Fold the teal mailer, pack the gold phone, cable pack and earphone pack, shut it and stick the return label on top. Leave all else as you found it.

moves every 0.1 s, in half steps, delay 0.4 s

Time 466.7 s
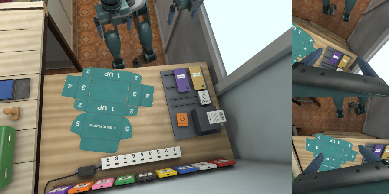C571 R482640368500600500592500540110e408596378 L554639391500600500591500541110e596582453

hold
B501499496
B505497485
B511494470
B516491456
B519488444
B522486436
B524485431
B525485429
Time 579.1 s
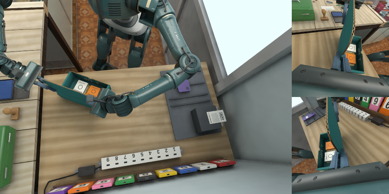C571 R418673315572565476468500405005e361632402 L453672302428564527535500594006e554637331

R493500495500502500540
R487502493500504500540
R473504509500504500540e486496518
R461500530500502502536e475492533
R451478529501502508500e477474532
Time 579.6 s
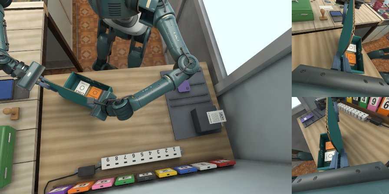C571 R419673315572564474465500406005e360632403 L454672301429564529538500593006e553638330

R448456519500502518523
R462434504496506524500
R481422492495508529500 L500500502
R504416481491508531500 L503500508490500503500
R524422478489508531500 L506502516481500508500
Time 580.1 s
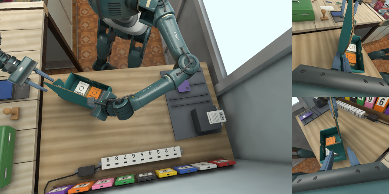C571 R409670319568567472463499407046e356630408 L454672301429564528537501593006e553637330

R548448475490506525500 L508502519477500508500
R570476473494502519500 L508504517477500508500
R582496472494500517500e550462459 L508504515477502510500
R594506473495498515500e558466456 L502506520479502510500
R609522469495498511500 L488508521487504507500
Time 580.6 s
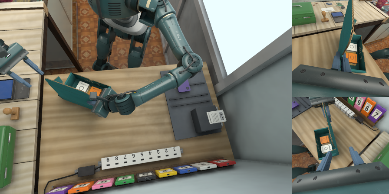C571 R409649315546580462459481411055e359612408 L455672303426564521536511593006e557637332

R623542464495498511500
R493508493502500500500 L497506492504500498500
L495504492506500497500
hold
hold
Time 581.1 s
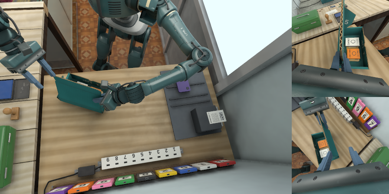C571 R425641310533584457463469412052e371601400 L461672305422563507533531589009e567637338

L504498500
hold
hold
R509498525500494502500
R519498546503488508495
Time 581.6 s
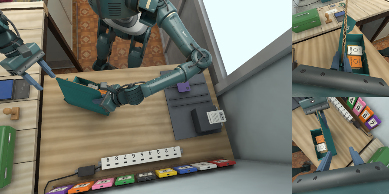C571 R423643310534585459463471411055e371602400 L460673304423563508533528590008e567638337

R521510546503490512500
R519528530503492514500
R517548508505496514500e515494488
R515558488505502512480
R512558483503504510500
